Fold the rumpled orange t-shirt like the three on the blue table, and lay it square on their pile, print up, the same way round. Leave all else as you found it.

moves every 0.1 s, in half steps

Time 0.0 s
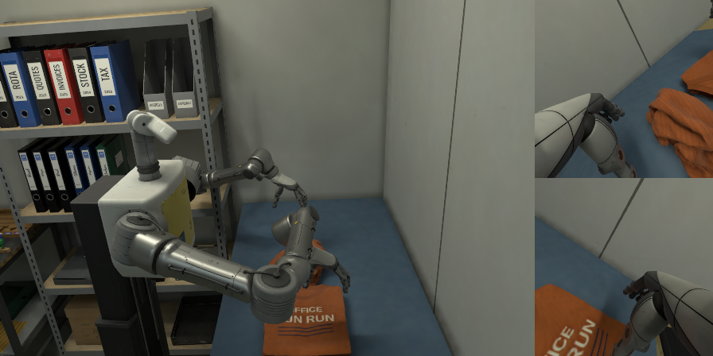C523 R528715536500600500599500485104t509490633i525612635m507613635r489613631e488656453 L507707661500600500401500515104t509510633i525388635m506387635r489387631e404688693

R497498497 L497498497
R499492499 L497492497
R499480499e501482501 L499478499e504482501
R499462499e501466501 L497462500e504464501
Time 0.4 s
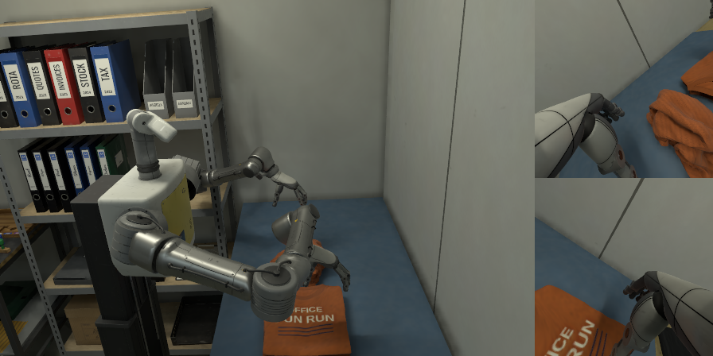C523 R528712536500600500599500485104t509490633i525612635m507613635r489613631e489655453 L507705661500600500401500515104t509510633i525388635m506387635r489387631e404687693

R496448499e501454501 L497448500e504452501
R496444499e501452501 L496444499e506450503
R497450497e501454501 L497448497e504454501
R499456499e501458501 L497454497e503456500
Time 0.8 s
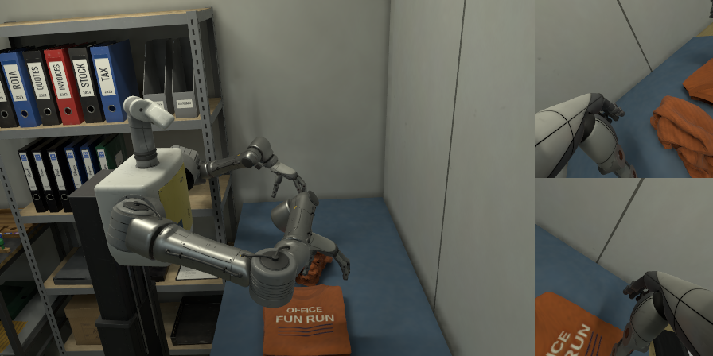C523 R528701536500600500599500485104t509490633i525612635m507613635r489613631e489645453 L506694661500600500401500515104t509510633i525388635m506387635r489387631e405677693

R499462499e500460503 L499460499e501460499
R497472497e499468501 L499472499e500466497
hold
L497496497
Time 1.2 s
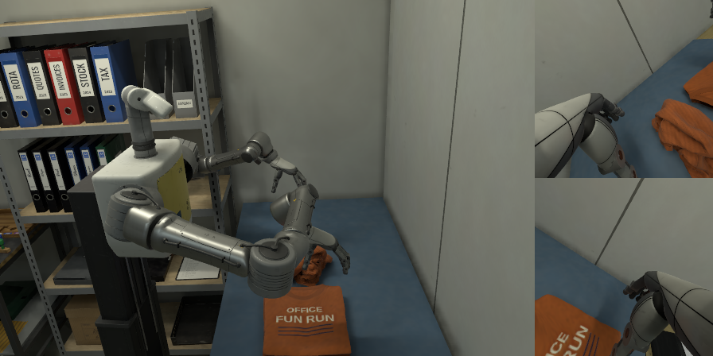C523 R528697536500600500599500485104t509490633i525612635m507613635r489613631e488638453 L506690661500600500401500515104t509510633i525388635m506387635r489387631e404670693

hold
hold
hold
hold
L499502501501498499500e503512494
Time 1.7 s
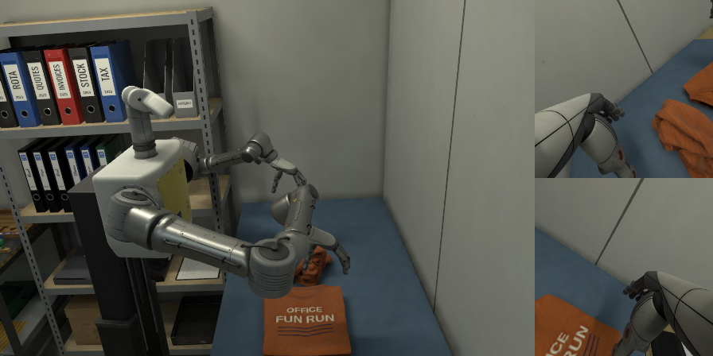C523 R528697536500600500599500485104t509490633i525612635m507613635r489613631e488639453 L507690661500600500401500515104t509510633i525388635m506387635r489387631e404671693

L500508506501496496500e503530481
R499498499 L505518510501492493500e503552467
L509530511501490493500e505574450
L510542509503486494500e511590431
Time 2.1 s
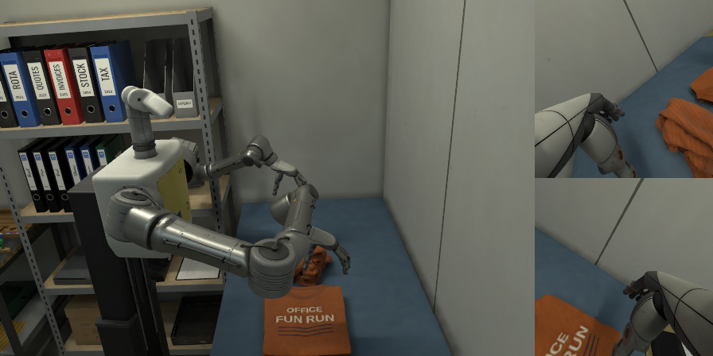C523 R528697536500600500599500485104t509490633i525612635m507613635r489613631e488639453 L508693662503600501401503511104t509510633i525388635m506387635r489387631e404680687

L509550502503484494500e516600414
L510558492501484496500e520604397
L509564478501484499500e527602384
L508564467501484501500e533592377
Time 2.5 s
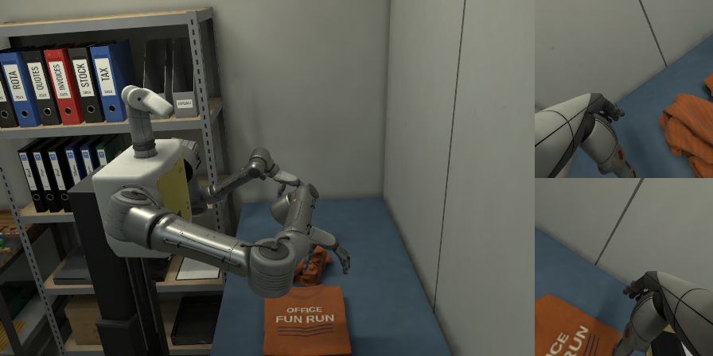C523 R528697536500600500599500485104t509490633i525612635m507613635r489613631e488638453 L511706662506600501400506499104t509510633i525388635m506387635r489387631e407701667

L506562454500486503500e536582374
L506556446499490504500e536566376
L503546443499492507500e534548388
L503536449499494507500e531532406
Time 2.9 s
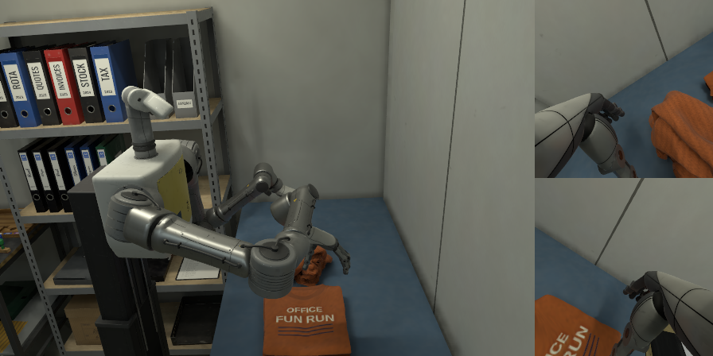C523 R528697536500600500599500485104t509490633i525612635m507613635r489613631e489639453 L512717654504600501400504492104t509510633i525388635m506387635r489387631e413715642

L501524457500496506500e523520429
L500512473499498504500e516512458
L497504489e510504482
L497500497
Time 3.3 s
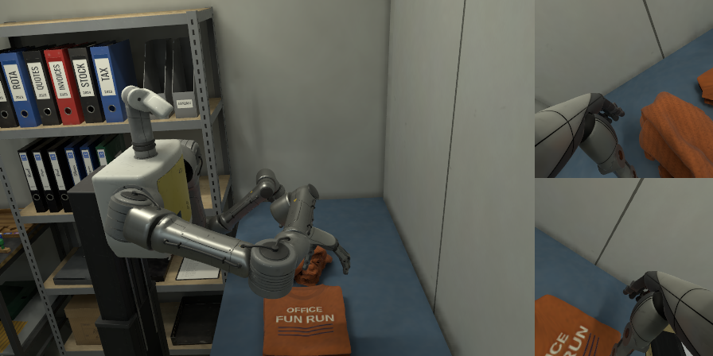C523 R528697536500600500599500485104t509490633i525612635m507613635r489613631e489639454 L512722646500600500401500489104t509510633i525388635m506387635r489387631e416718632

hold
hold
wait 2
L497496497
hold
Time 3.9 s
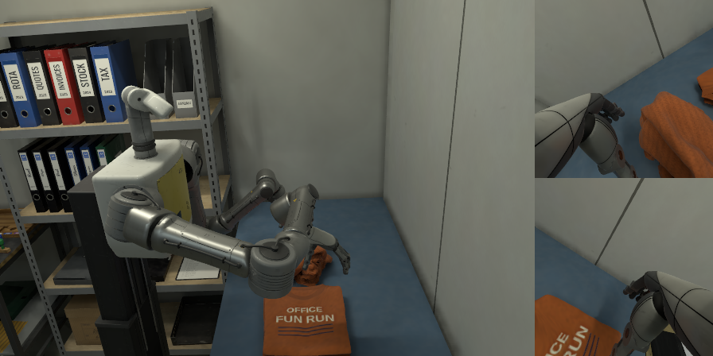C523 R528697536500600500599500485104t509490633i525612635m507613635r489613631e489639453 L512721646500600500401500489104t509510633i525388635m506387635r489387631e416718632

L496496499
hold
hold
hold
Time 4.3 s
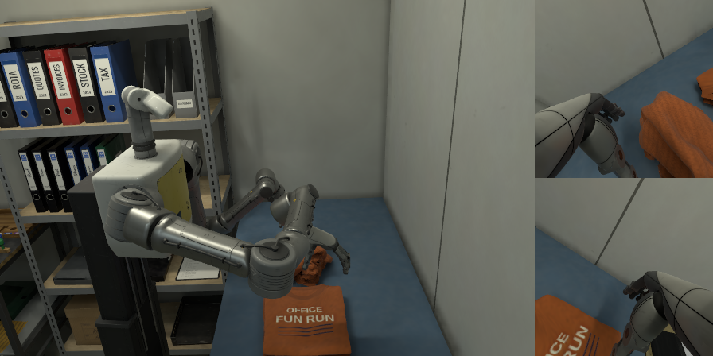C523 R528697536500600500599500485104t509490633i525612635m507613635r489613631e489639453 L512721646500600500401500489104t509510633i525388635m506387635r489387631e416718632

L501498490500494500500t500497501i500503501m500503500r500503500e504500496
L500498482500486500500t501494501i500507501m500507500r500507500e504502493
L504498471501478499500t501491500i500509500m500509500r500509500e504502490
L504500466501470499500t502490500i500509499m500505500r500505500e507504490
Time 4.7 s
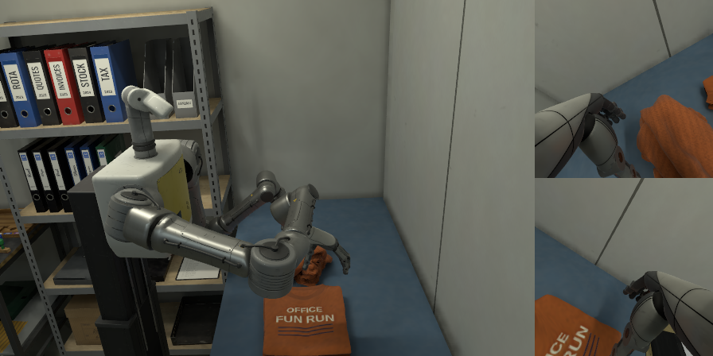C523 R528697536500600500599500485104t509490633i525612635m507613635r489613631e489639453 L513721643500600500403500478089t510501634i525397636m506395635r489395631e416718631

L505502464500468500500t500491501i500503500m500503500r500505500e509502490
L504506466500468500500t500501500r500501500e511502491
L504506469500468500500t500500499i500502500m500505500r500504500e512500492
L503508470500466500500t500489500i500508500m500503500e515500495
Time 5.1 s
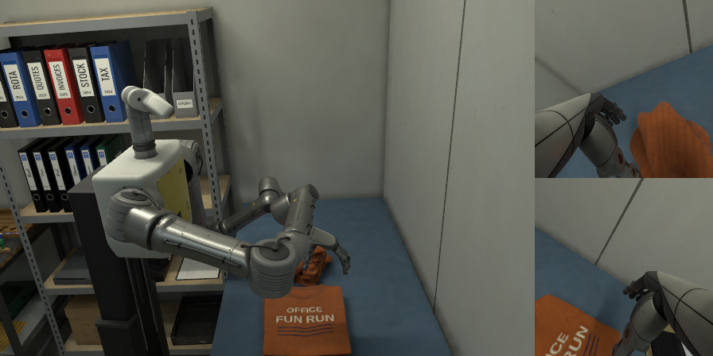C523 R528697536500600500599500485104t509490633i525612635m507613635r489613631e489639454 L514723636500600500411500455081t511497634i525401636m506399635r489399631e417719628

L503510473500466500500t500501500i500499500m500501500r500501500e517500496
L502512477500468500500t500501500i500499500m500501500r500501500e517500499
L502514480500468500500t499505499e518500500
L502516483500468500500e521498503
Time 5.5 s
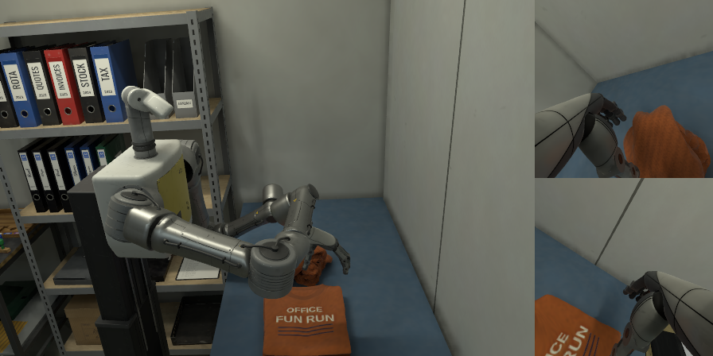C523 R528697536500600500599500485104t509490633i525612635m507613635r489613631e489639454 L515725632500600500422500438079t511496634i525401636m506400635r489400631e420718628

L501520487500472500500e517498505
L501526490500476500500e510500495
L500538492500482500500e501502484
L500552492500484500500e496500496
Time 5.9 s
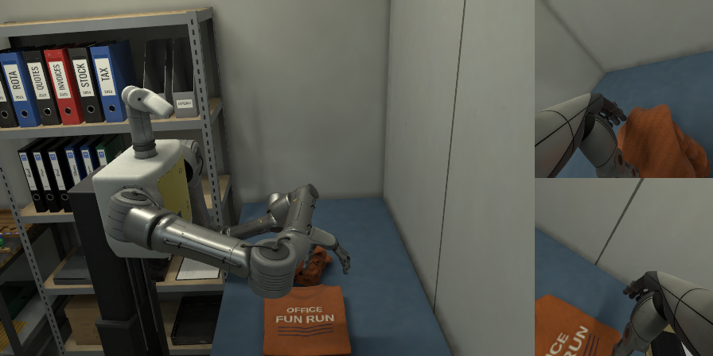C523 R528697536500600500599500485104t509490633i525612635m507613635r489613631e489639453 L515733630500600500435500424080t511497634i525401636m506401635r489400631e421719627

L500566492500486500500e491498510
R497498500 L498572496500486500500e490500505
L497564497500488500500e491502492
L497548497500490500500e495502487
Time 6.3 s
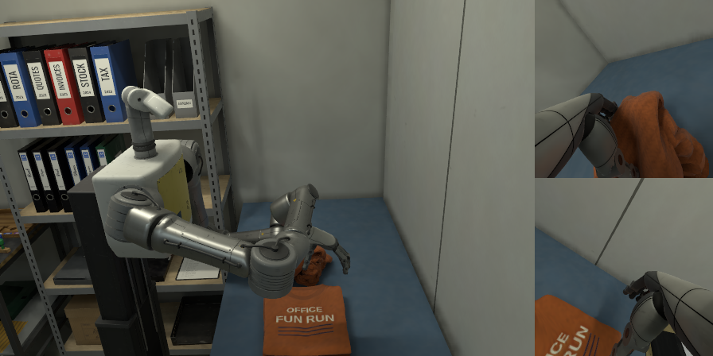C523 R528697536500600500599500485104t509490633i525612635m507613635r489613631e489639454 L516745629500600500442500418080t511497634i525401636m506401635r489400631e418719628

L499524499
L499508499i500499500
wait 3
Lt500497500i500501499m500502500r500502500
Lt501494500i500504500m500505500r500505500
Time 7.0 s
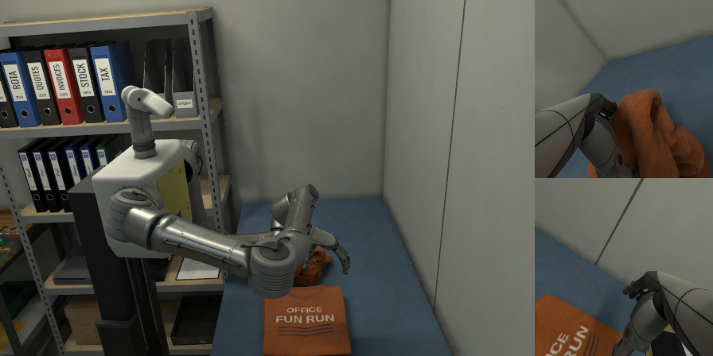C523 R528697536500600500599500485104t509490633i525612635m507613635r489613631e489639454 L516749629500600500444500417079t511497634i525401635m506401635r489401631e418719627

Li500505500m500505500r500505500
Lt501494500i500506500m500505500r500505500
Lt501495500i500505500m500505500r500505500
Lt501495500i500505500m500505500r500505500
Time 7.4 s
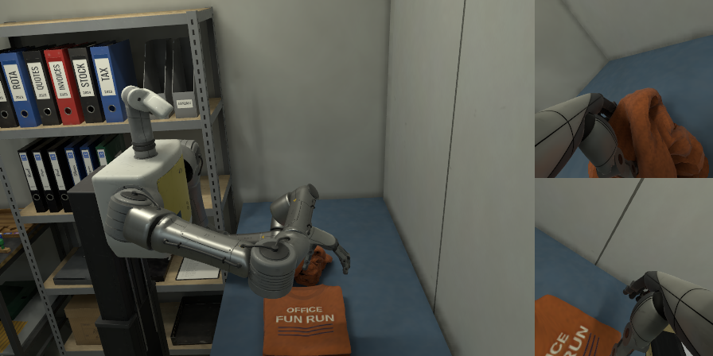C523 R528697536500600500599500485104t509490633i525612635m507613635r489613631e489639454 L516749629500600500444500417067t512491634i524407635m506408635r489407631e418719627

Lt501495500i500506500m500505500r500505500
Lt501495500m500505500r500505500
Lt501495500i500505500m500505500r500505500
Lt501495501i500505500m500505500r500505500
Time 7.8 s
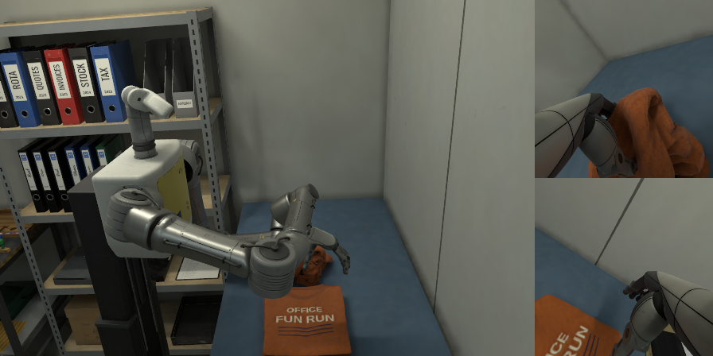C523 R528697536500600500599500485104t509490633i525612635m507613635r489613631e489639454 L516749629500600500444500417057t513486634i524412635m506414635r489414631e418719627

Li500505500m500505500r500505500
Lt501496500i500505500m500505500r500505500
Lt501495500i500505500m500505500r500505500
Li500505500m500505500r500505500
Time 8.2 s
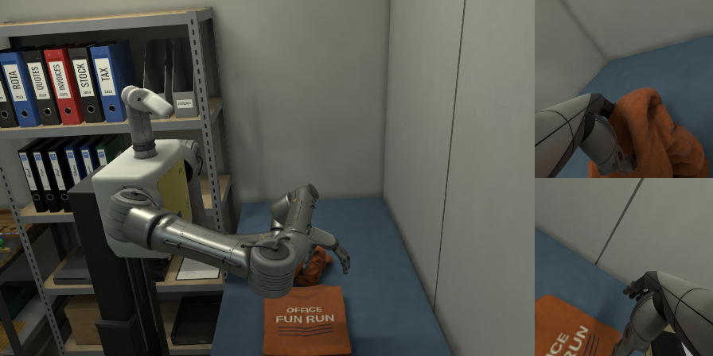C523 R528697536500600500599500485104t509490633i525612635m507613635r489613631e489639454 L516749629500600500444500417048t513483634i524418635m506419636r489420631e418719627

Lt501495500i500505500m500505500r500505500
Lt501495500i500505500m500505500r500505500
Lt501495500i500505500m500506500r500505500
Lt501494500i500505500m500506500r500505500
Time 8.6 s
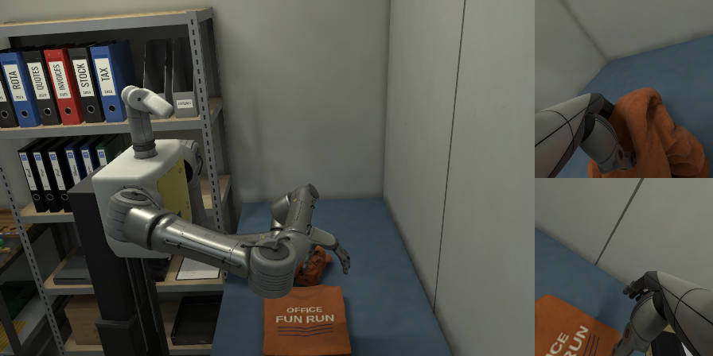C523 R528697536500600500599500485104t509490633i525612635m507613635r489613631e489639454 L516749629500600500444500417039t514479634i524423635m506425636r489425631e418719627

Lt501494500i500505500m500506500r500505500
Lt501494500i500505500m500506500r500505500
Lt501493500i500506500m500506500r500505500
Lt501493500i500506500m500507500r500505500
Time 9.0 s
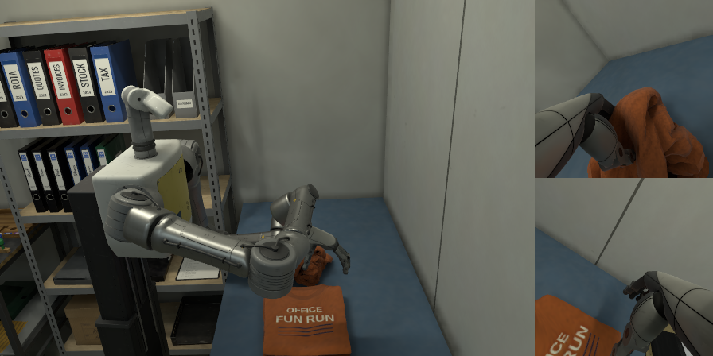C523 R528697536500600500599500485104t509490633i525612635m507613635r489613631e489639454 L516749629500600500444500417027t514474635i524429636m506432636r489432631e418719627

Lt501492499i500506499m500507499r500505500
Lt501492500i500507500m500507499r500506500
Lt501492499m500507499r500506500
Lt501492499i500506500m500507499r500506500
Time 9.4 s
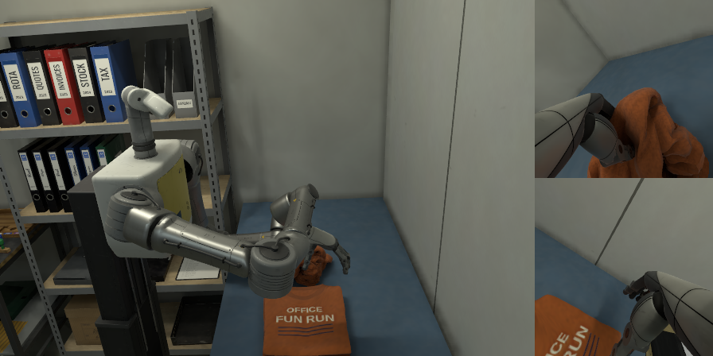C523 R528697536500600500599500485104t509490633i525612635m507613635r489613631e489639454 L516749629500600500444500417016t515469635i525435636m506439636r489439632e418719627

Lt501497499i500508499m500507499r500506499
Li500508499m500508499r500506499
Li500508499m500508499r500506499
Li500507499r500505500
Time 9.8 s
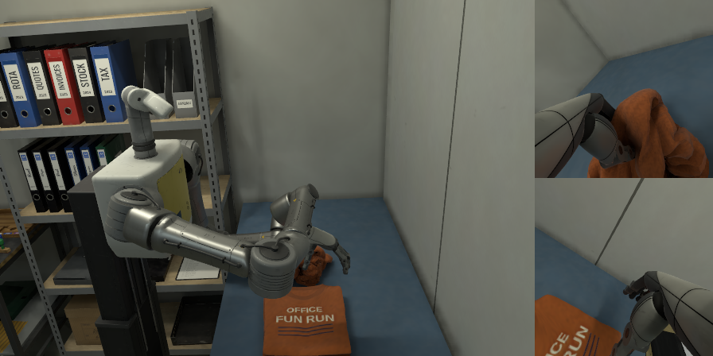C523 R528697536500600500599500485104t509490633i525612635m507613635r489613631e489639454 L516749629500600500444500417013t515472635i525442636m507444637r489445632e418719627

Li500507498m500505498
Lt502483496i498507497m499506496
Lt504467490i496514494m499510495
Lt506455481i494520490m499514492
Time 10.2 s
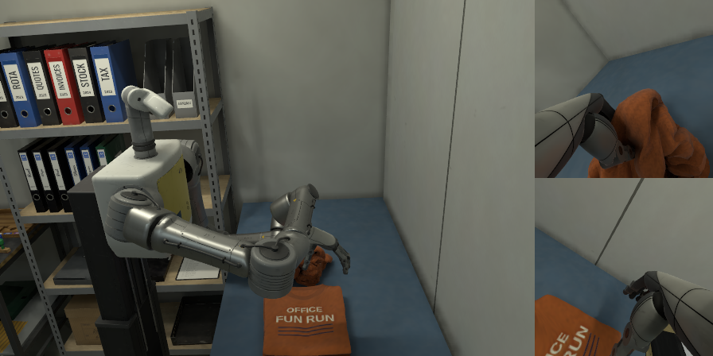C523 R528697536500600500599500485104t509490633i525612635m507613635r489613631e489639454 L516749629500600500444500417008t515470635i525446635m507446636r489447632e418719627

Lt506454479i494521489
Lt506455479i494521489m499515491
Lt506455479
Lt506455479i494522489
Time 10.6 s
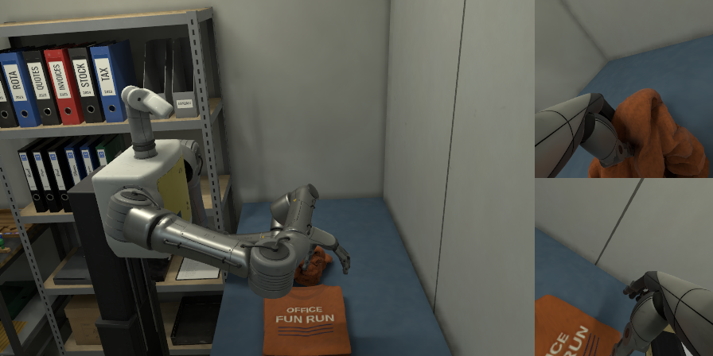C523 R528697536500600500599500485104t509490633i525612635m507613635r489613631e489639454 L516749629500600500444500417006t515468635i525446635m507446637r489446633e418719627

Lt506455479i494523489
Lt506454479
Lt506454479i494524488
Lt506454479
Lt506453479r500509496
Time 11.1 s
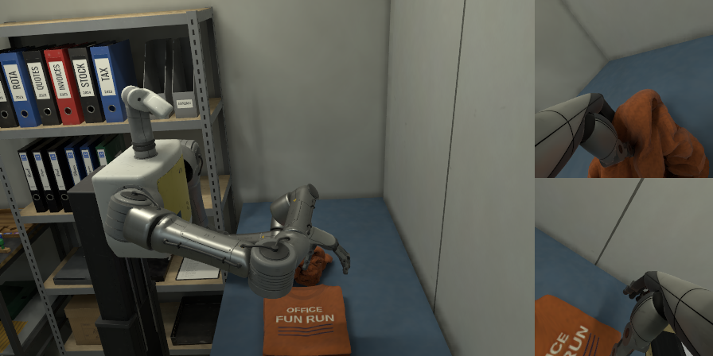C523 R528697536500600500599500485104t509490633i525612635m507613635r489613631e489639454 L516749629500600500444500417006t515469635i525447635m508446636r489446633e418719627

Lt506453478
L499492499501500499500t507453478
L500478500504504496500t507453478
L501460499508508494500t507453478
L504440498511514491500t507453478
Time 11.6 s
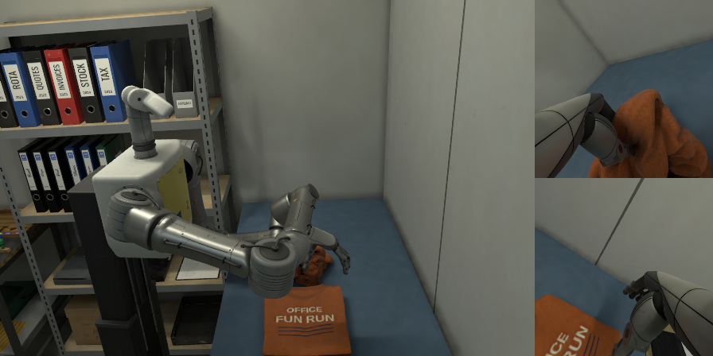C523 R528697536500600500599500485104t509490633i525612635m507613635r489613631e489639454 L516745629502600503442504419006t515469635i525447635m508446636r488448632e417719628

L507426498512516489500t507453478
L510420501514518488500t507453478e519492530
L511420499514518488500t507453478e521492533
L514422499514518488500t507453478e523490531
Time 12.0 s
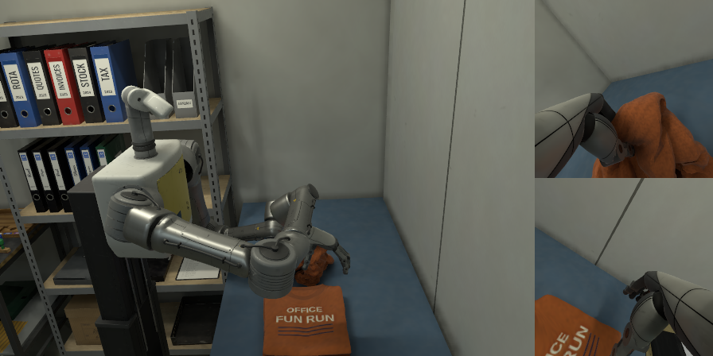C523 R528697536500600500599500485104t509490633i525612635m507613635r489613631e489639454 L519729629511599511433516427005t515468635i525447635m508446636r488448632e420717633

L514424499514518488500t506453478e525490528
L514424499512518487500t506453478e524490530
L515426498512516484500t506453478e523490529
L517424499513516480500t506453478e521488530
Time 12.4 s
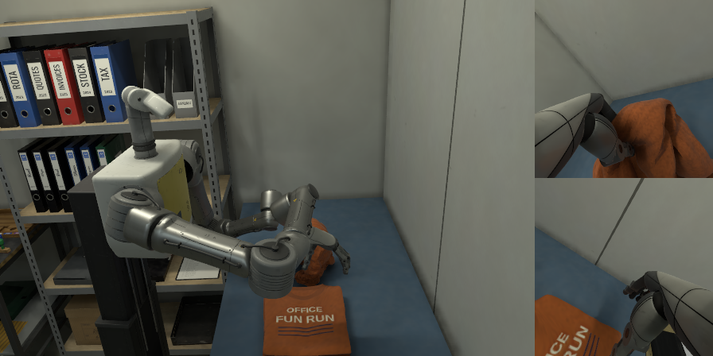C523 R528697536500600500599500485104t509490633i525612635m507613635r489613631e489639454 L522716629520596517427526437005t515468635i525447635m508446636r488448632e424715639

L520426499514516478500t506453478e519486533
L520428499513518480500t506453478
L523430499513518480500t506453478
L525428499513516477500t506453478
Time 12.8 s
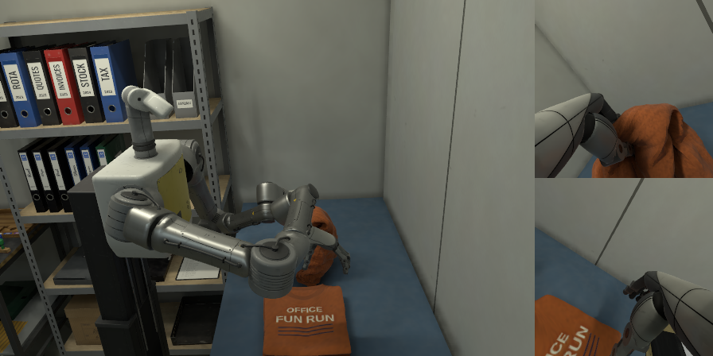C523 R528697536500600500599500485104t509490633i525612635m507613635r489613631e489639454 L528699630538590523425544450005t515468635i525447635m508446637r488448632e428712646

L528428499513516477500t506453478
L530430500513516477500t506453478e525478538
L531432501514518478500t506454478
L533432500514518478500t506454478
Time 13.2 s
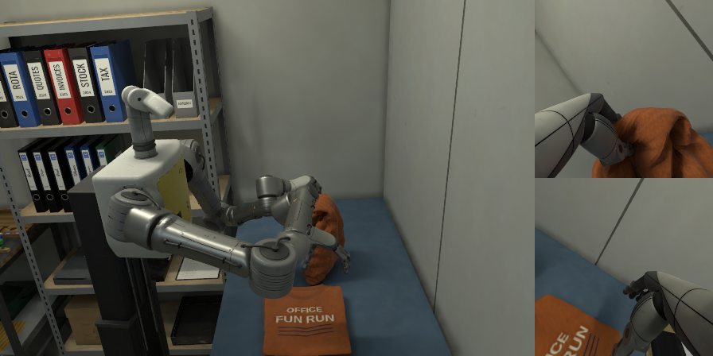C523 R528697536500600500599500485104t509490633i525612635m507613635r489613631e489639454 L535685630554580526429560463005t515468635i525447635m508446637r488448632e432708653

L531436498512516478500t506454478
L525450499509512481500t506454478
L517466499506508487500t506454478
L507482498t506454478
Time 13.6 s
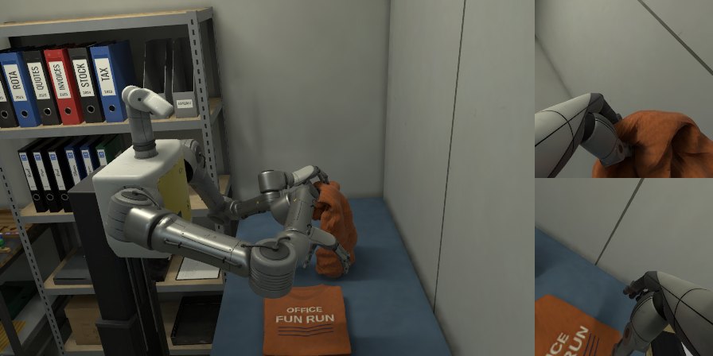C523 R528697536500600500599500485104t509490633i525612635m507613635r489613631e489639454 L542675630565572526433570474005t515468635i525447635m508446637r488448632e436705657

Lt506454478e506494508
L497496497t506454478
Lt506454478
Lt506454478
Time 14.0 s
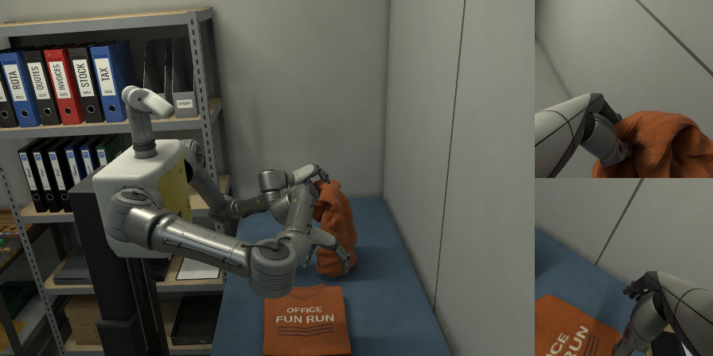C523 R528697536500600500599500485104t509490633i525612635m507613635r489613631e489639454 L542674630566571526434571474005t515468635i525447635m508446637r488448632e436704658

L497498497501502499500t506454478
Lt506454478
Lt506454478
R494500500500498497500 L497486497501500496500t506454478
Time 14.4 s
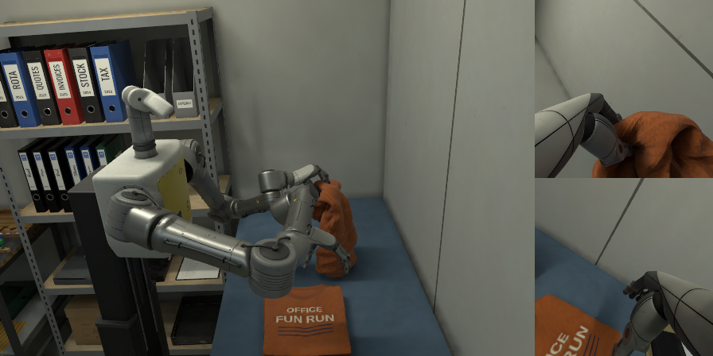C523 R528697536500600500599500485104t509490633i525612635m507613635r489613631e489639454 L542674630566571525434571475005t515468635i525447635m508446637r488448632e436704659

R492502500501494493500 L499472499504502493500t506454478
R487506505501490490500 L500450497505504488500t506454478
R483508506501486484500 L500432497505506483500t506454478
R481510509500482482500 L500420497505508480500t506454478e526480519
